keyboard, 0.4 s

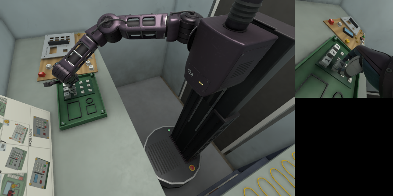R -359 573 525, 1 100 0, -40 0 91, 11, tips 14 23 104, 13 56 106, 5 38 52, -9 36 47, -18 35 43. Base. Camera 1501, 5 77 64, 100 -7 0

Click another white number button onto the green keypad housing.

> f13 x11 thumb -2 0 0 index 0 -1 -1
